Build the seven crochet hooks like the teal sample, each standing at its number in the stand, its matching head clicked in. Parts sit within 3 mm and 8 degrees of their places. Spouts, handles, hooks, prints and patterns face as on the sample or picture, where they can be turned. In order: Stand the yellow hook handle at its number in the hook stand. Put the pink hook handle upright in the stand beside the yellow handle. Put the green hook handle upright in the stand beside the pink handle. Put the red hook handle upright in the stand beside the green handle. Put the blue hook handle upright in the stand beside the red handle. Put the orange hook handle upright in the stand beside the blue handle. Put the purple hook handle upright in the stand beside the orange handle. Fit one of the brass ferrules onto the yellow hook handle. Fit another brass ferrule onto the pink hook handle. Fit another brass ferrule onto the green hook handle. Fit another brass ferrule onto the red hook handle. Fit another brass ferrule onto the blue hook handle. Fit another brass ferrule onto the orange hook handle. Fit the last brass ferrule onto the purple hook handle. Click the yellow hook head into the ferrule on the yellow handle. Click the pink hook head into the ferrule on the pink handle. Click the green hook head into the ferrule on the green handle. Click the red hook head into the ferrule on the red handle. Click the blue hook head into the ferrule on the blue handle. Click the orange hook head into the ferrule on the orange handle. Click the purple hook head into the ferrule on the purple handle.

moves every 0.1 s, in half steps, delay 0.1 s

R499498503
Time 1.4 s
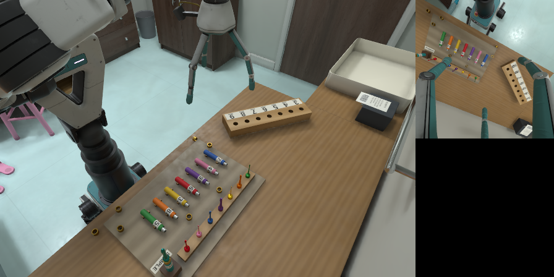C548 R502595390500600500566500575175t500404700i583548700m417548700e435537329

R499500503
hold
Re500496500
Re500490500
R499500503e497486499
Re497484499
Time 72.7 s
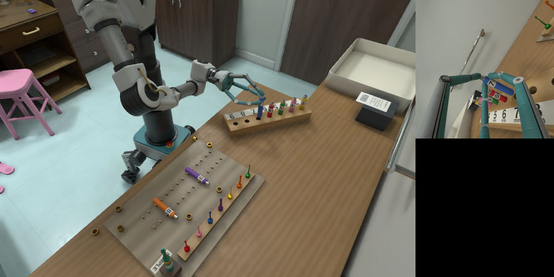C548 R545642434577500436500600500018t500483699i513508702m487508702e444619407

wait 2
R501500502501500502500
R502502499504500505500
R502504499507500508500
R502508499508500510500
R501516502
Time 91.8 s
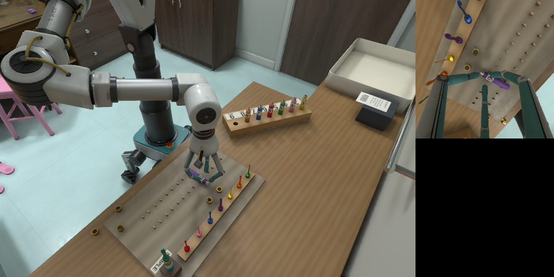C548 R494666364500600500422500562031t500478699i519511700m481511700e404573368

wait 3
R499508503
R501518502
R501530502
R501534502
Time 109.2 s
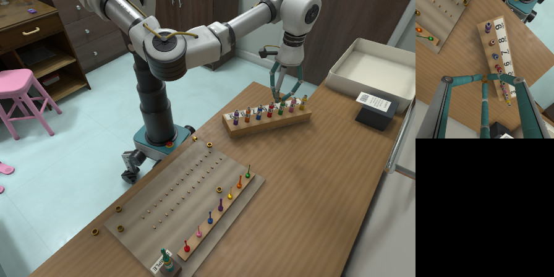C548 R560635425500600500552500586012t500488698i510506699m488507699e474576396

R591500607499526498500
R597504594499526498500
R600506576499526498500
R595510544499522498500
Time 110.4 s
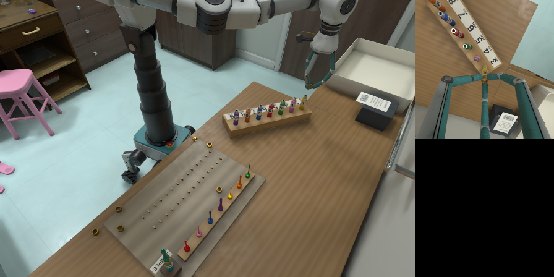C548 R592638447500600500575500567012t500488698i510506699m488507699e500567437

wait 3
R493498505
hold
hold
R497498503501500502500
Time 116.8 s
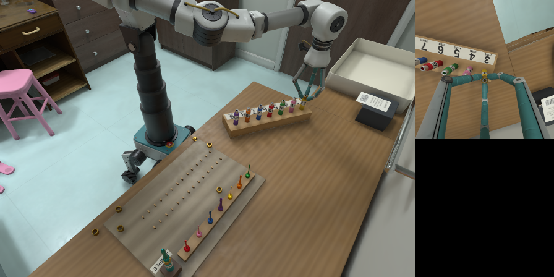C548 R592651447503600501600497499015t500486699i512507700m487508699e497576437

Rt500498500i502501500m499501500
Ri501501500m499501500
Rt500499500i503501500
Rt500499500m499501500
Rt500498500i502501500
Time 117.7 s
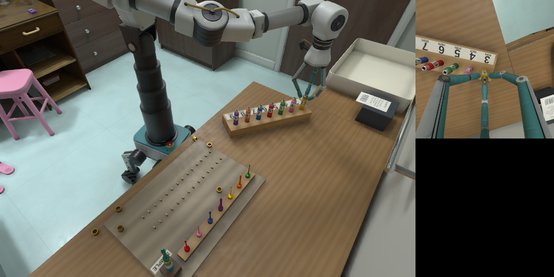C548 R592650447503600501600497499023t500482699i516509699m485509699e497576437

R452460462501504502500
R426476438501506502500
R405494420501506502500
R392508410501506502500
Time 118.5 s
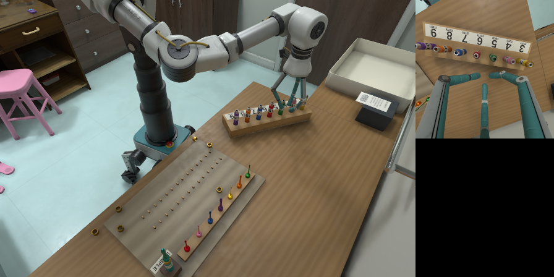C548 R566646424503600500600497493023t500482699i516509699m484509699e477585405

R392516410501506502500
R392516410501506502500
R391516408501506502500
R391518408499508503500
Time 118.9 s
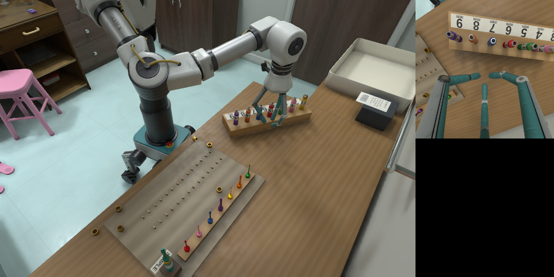C548 R548650408502600500599498489023t500482699i516509699m484509699e460590391

R391516408499508503500
R391516408e389490447
R391516408501506502500e388484452
R391516408501506502500e388478456
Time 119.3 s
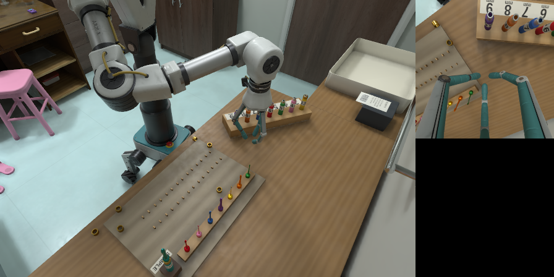C548 R533652394502600500599498485023t500482699i516509699m484509699e441590381

R391518408501508502500
R393518407499508503500
R402524406499508503500
R414532404498506501500
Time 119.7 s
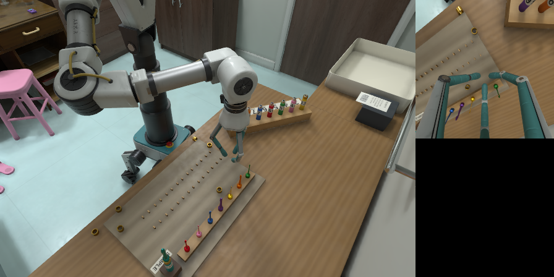C548 R515656378501600500598499481023t500482699i516509699m484509699e423587374

R439540410500506500500
R467548423
R494544443500504500500
R508536463
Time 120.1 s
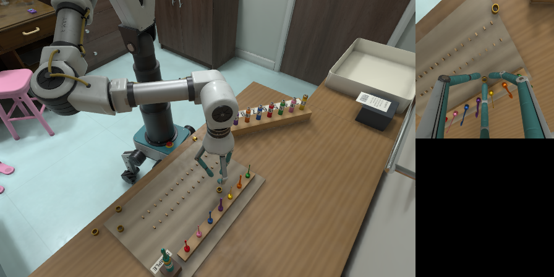C548 R504663361501600501598500478023t500482699i516509699m484509699e412584372

R510520481498502501500
R506508493
hold
hold
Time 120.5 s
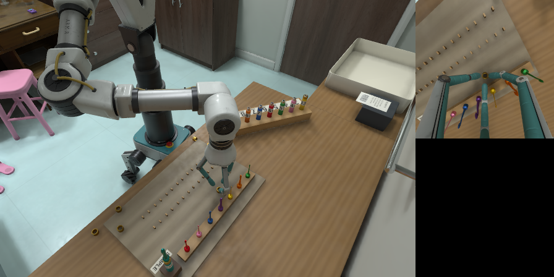C548 R505667357500600500597500477023t500482699i516509699m484509699e414586373

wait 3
R501496504
hold
hold
R501498502
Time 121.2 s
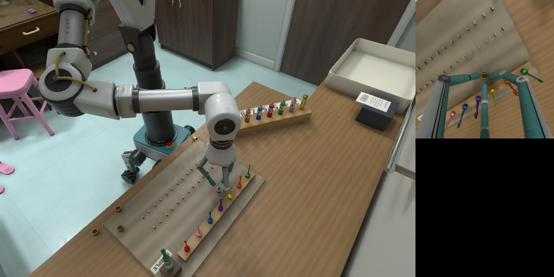C548 R506667357500600500597500477023t500482699i516509699m484509699e415586373

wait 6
R499506503
R497514503
R497524503
R499528503
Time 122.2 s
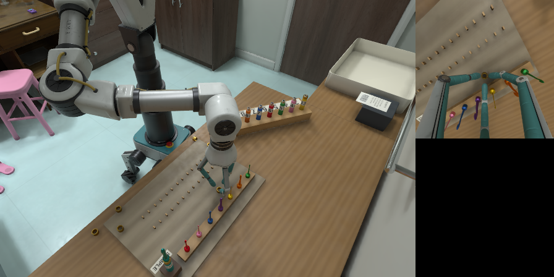C548 R506668357500600500597500477023t500482699i516509699m484509699e415587373

R499526503
R499518503
hold
R499502503
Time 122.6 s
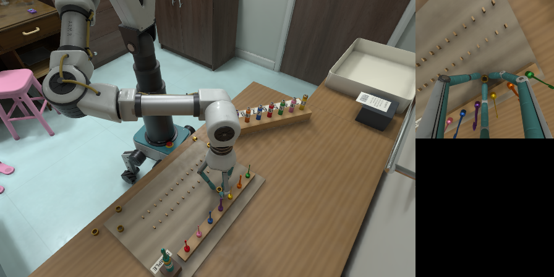C548 R505673357500600500597500477023t500482699i516509699m484509699e415589374

hold
hold
hold
Rt500501500i498499500m501499500
Rt500504500i496498500m503498500
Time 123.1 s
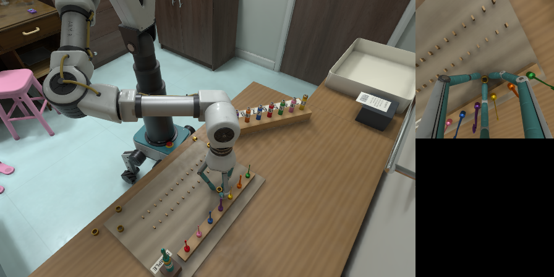C548 R505674357500600500597500477023t500482699i516509699m484509699e415589374

Ri496498500
Rt500504500i496498500m503499500
Rt500504500i496498500m503498500
Rt500499500i499499500m501500500
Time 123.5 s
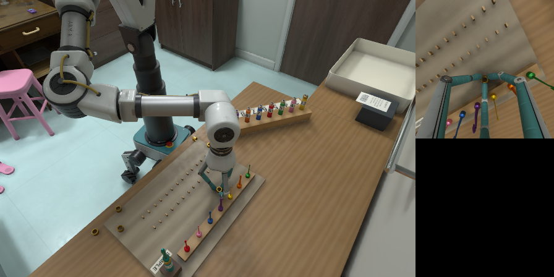C548 R505674357500600500597500477016t500486699i512507700m487507699e415589374

Rt500503499i494496498m506497498
Rt500508497i489493495m511494496
Rt500511496i486492494m513493495
hold
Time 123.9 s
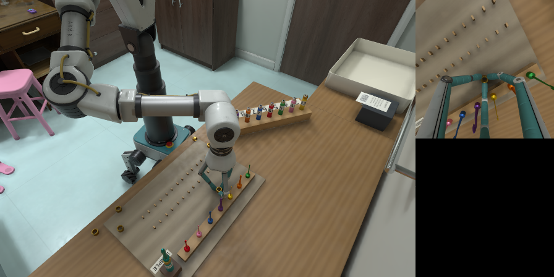C548 R505674357500600500597500477014t500486699i511506699m488507699e415589374

Rt500509497i487493495
Rm513492495
hold
hold
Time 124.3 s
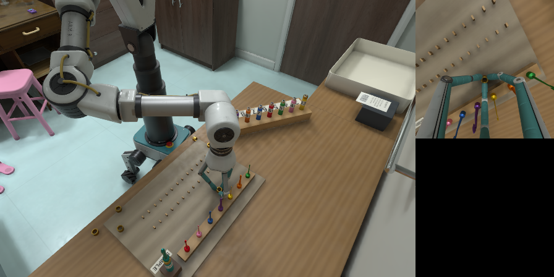C548 R505674357500600500597500477013t500487698i510506699m488506699e415589374

R499486503t500511496i484490493m517491493
R499472503t500512496i483489492m518490492
R501450502500496500500
R501430504500490500500i482490492
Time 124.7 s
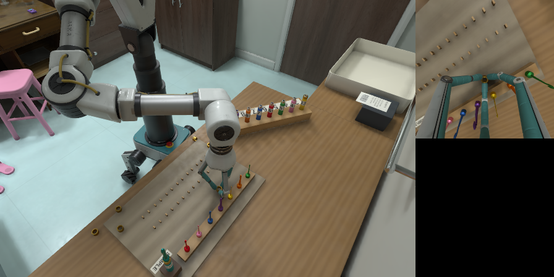C548 R505672357500600500597500477012t500487698i510506699m489506699e415588374

R505404507500482500500
R510384516500478500500e505456483
R521376528500476500500
R535378543500474500500
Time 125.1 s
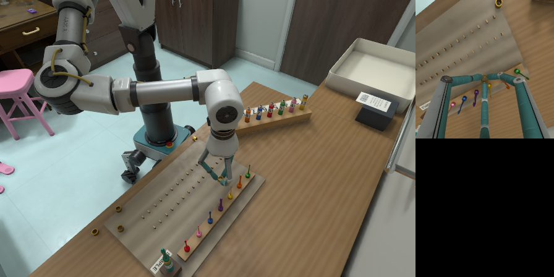C548 R506659358500600500599500485012t500487698i510506699m489506699e415584372

R552394560500474500500
R564410576501474502500
R575432588501474502500
R582452596501474502500
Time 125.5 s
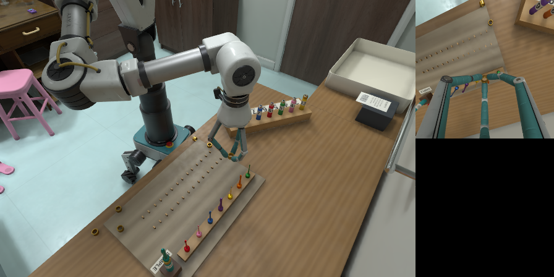C548 R515639368500600500600500501012t500487698i510506699m489506699e422579371

R586472600500474500500
R589486604500474500500
R590496605500474500500
R589498604499474498500
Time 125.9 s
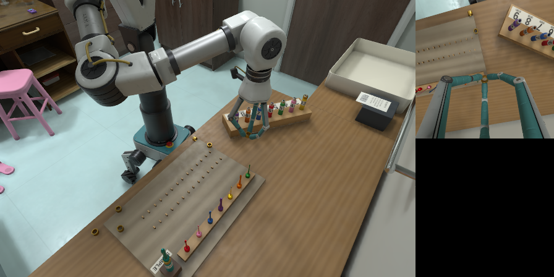C548 R529635384500600500599500516012t500487698i510506699m489506699e437580375

R589502604499474498500e592502543
R587502604499474498500
R589502604499474498500
R589502604499474498500
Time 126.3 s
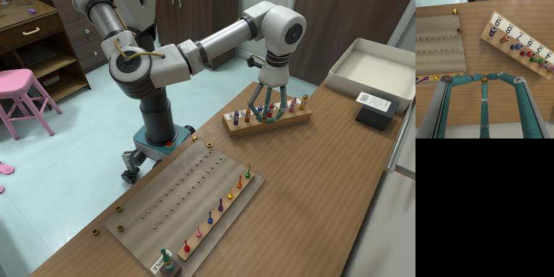C548 R542636399500600500596500529012t500487698i510506699m489506699e453581383

R589502604500472500500
R587504604500472500500
R587504604500474500500
R587504604499474498500
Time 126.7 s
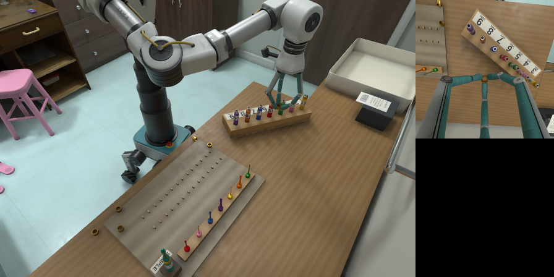C548 R559637418499600500589500545012t500487698i510506699m489506699e469581394

R587502602499476498500
R583502597499476498500
R572500584499478498500
R560502570499482498500
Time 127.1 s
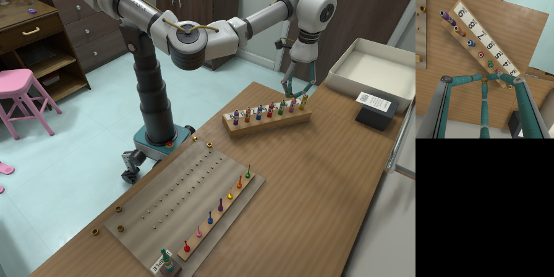C548 R573638435499600500582500557012t500487698i510506699m489506699e484578409

R542500551499488498500
R527500533499492498500
R513498519
hold
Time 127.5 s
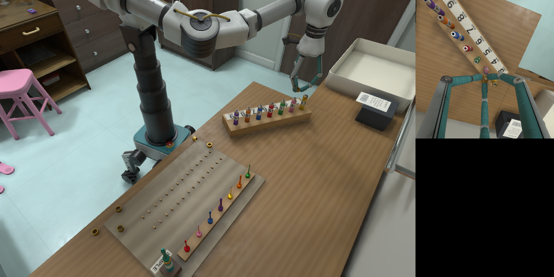C548 R580638443500600500577500563012t500487698i510506699m489506699e491575420

hold
hold
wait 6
Ri482489492m517489492
hold
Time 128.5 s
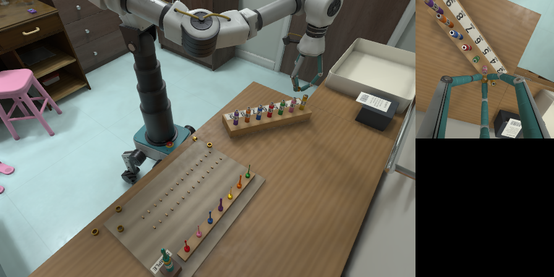C548 R580638443500600500577500564012t500487698i510506699m489506699e491575420

hold
hold
R497510503t500516494i477487489m522487490
R496524501502500499500t500517494i476486488m524486489
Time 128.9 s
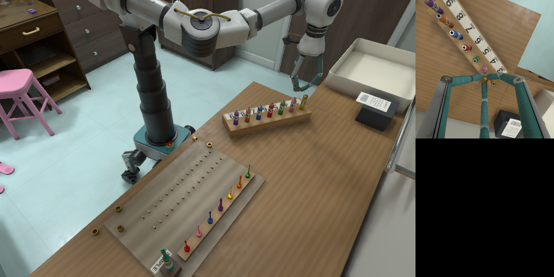C548 R580638443500600500577500564012t500487698i510506699m488506698e491575420

R494538502e495514498
R494540502504500499500
R495534504
R497524503
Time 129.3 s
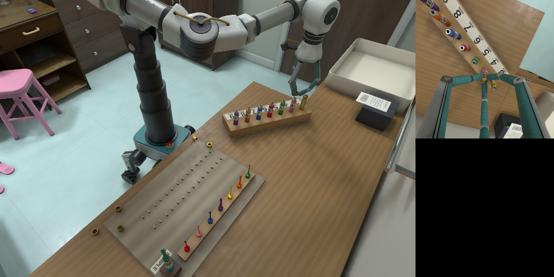C548 R580643443500600501577499564012t500487698i510506699m488506698e490577420

R499514503
R501508502
R501506502
R501504502
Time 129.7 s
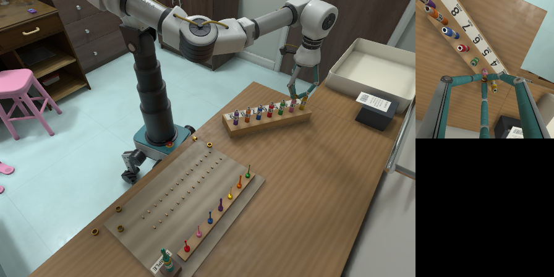C548 R580647443501600502577498564012t500487698i510506699m488506698e490579420

R501504502
R499506503
R499508503
R499510503
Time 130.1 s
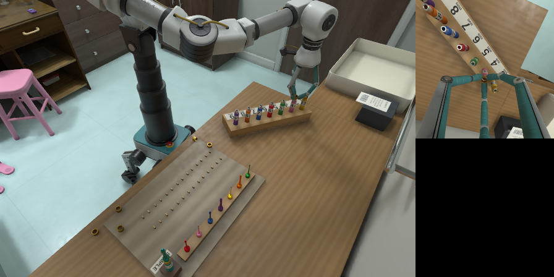C548 R580648443501600502577498564012t500487698i510506698m488505698e490579420

R499510503
hold
Ri478485490m525487489
hold
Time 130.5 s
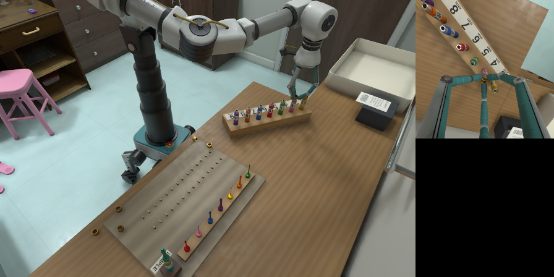C548 R580648443501600502577498564011t500487698i509506698m488505698e490579420

hold
R496502501
R495496498
R495492493
R497492491
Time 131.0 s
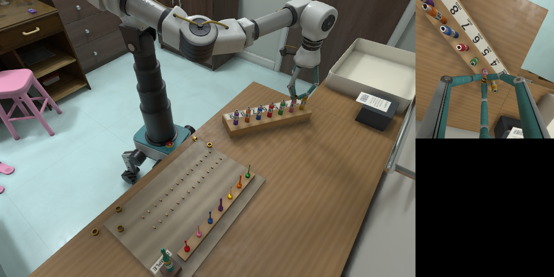C548 R580648443501600502577498564012t500487698i510505698m488505698e490580420

R497492492
R497490497
R498490501
R499488503
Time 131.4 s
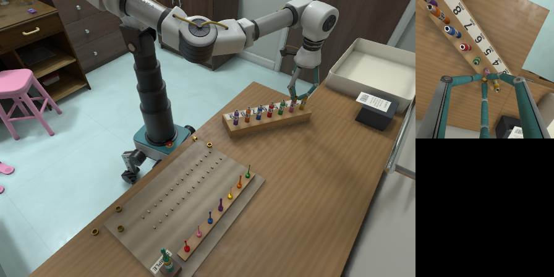C548 R580647441501600502577498564012t500487698i510505699m489506698e489579419

R497490510
R494492519
hold
R496496512
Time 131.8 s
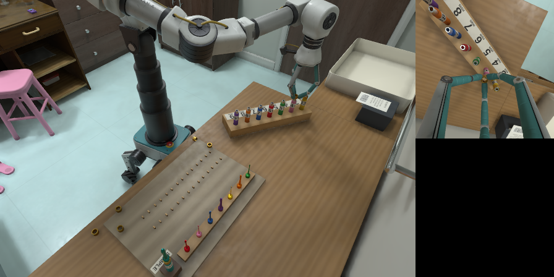C548 R580646442501600502577498564012t500487698i510505699m489506698e489579419

hold
Ri476486489
hold
hold
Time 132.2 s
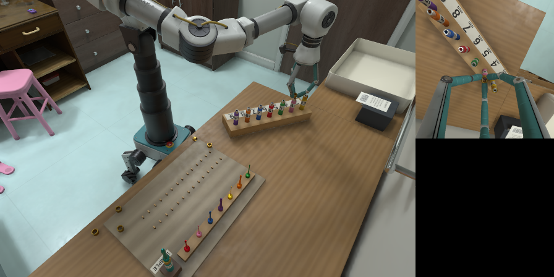C548 R579646443501600502577498564012t500487698i510505699m489506698e489579419

hold
R501502504498500501500
R504506505495500504500
R505508507
R504506505
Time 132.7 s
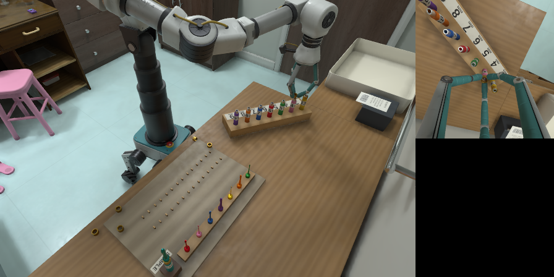C548 R579646443501600502577498564012t500487698i510505699m489506698e490579420

hold
R500502500
hold
R501502502
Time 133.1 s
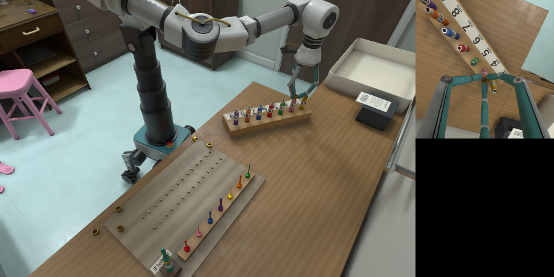C548 R580647444499600500577501564012t500487698i510505699m489506698e491579422

R499504503
R499506503
R499508503
R499508503
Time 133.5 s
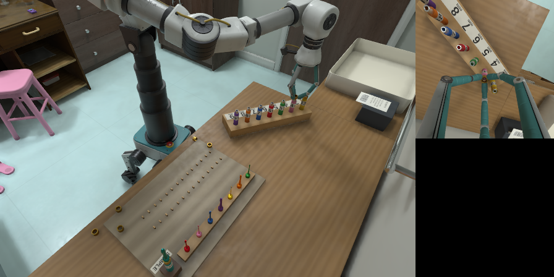C548 R580648444499600500577501564012t500487698i510505699m489506698e491579422

R499508503
Ri476487489m524485489
hold
hold
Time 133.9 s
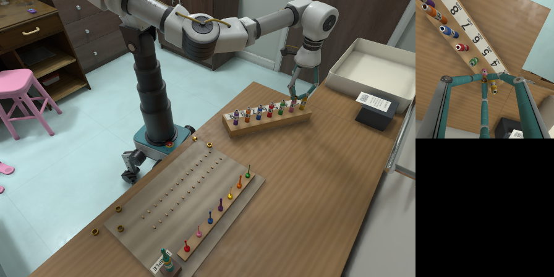C548 R581649444499600500577501564012t500487698i510506699m489506698e491579423

hold
R497506503t500519493i475485488m526485487
R497510503t500520493i474484487m527484487
R496514501
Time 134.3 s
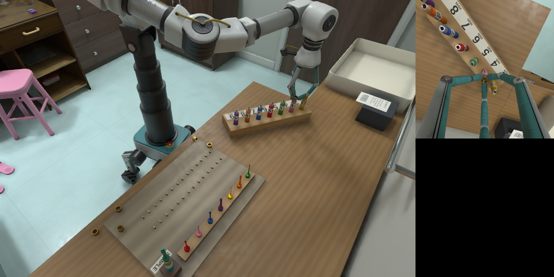C548 R580649444499600500577501564011t500487698i510506699m489506698e491579423

R498516501
R498516501
R499516503
hold
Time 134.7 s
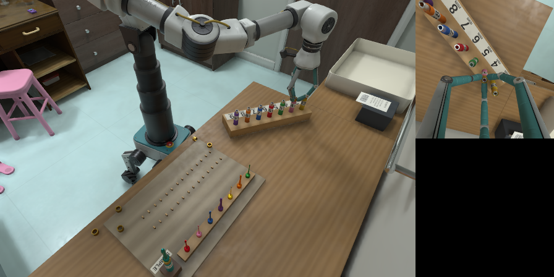C548 R580651444499600500577501564011t500487698i510506699m489505698e491580423

hold
hold
R496510501
hold
Rt500520492m528485486
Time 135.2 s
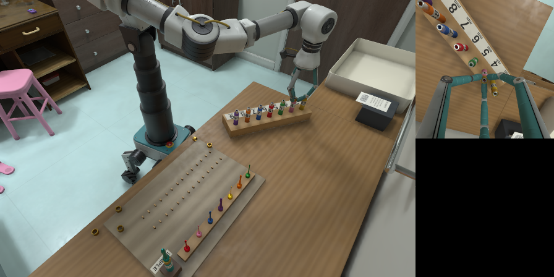C548 R580651444499600500577501564011t500487698i510506698m488505698e491580423

hold
hold
R497504503t500518494i476485489m525486488
R499498503500506500500t500516494i478486489m524487489
R499498503500538500500t500516495i479487491m523488490
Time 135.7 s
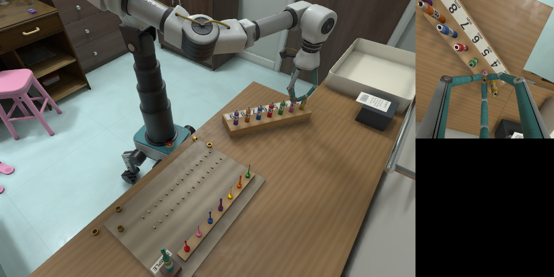C548 R580651444499600500577501564011t500487698i510506698m489505698e491580423

R498498501500572500500t500515495i480488491m522489490
R498500501500600500500m520488491e500510511
R498500501498604501500t500514495i480489491
R498500501498578501500i480490491m519488491
